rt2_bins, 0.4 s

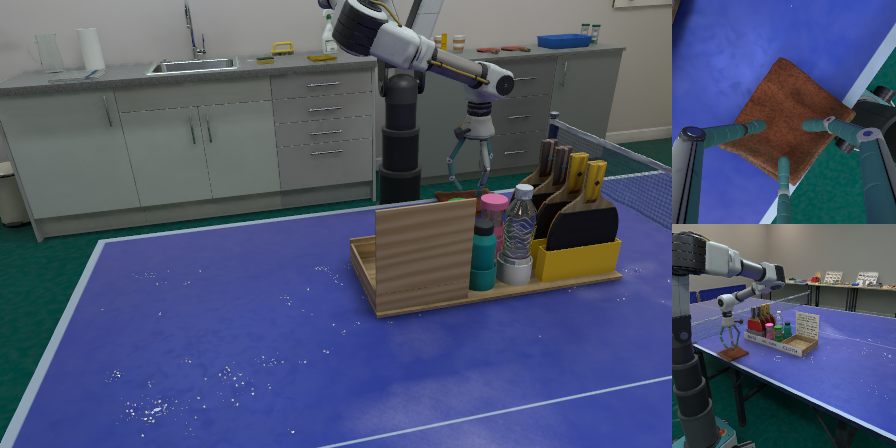R 337 97 53, 1 0 -100, -100 -1 -1, 54, tips 0 -33 199, 29 17 200, -29 16 200. Base. Camera 1500 -492 576, -88 16 -44, 19 98 -4

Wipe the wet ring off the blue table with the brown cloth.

0 128 128 126 128 128 128 176 128 128 128 128 128 128 128 128 128 128 128 128
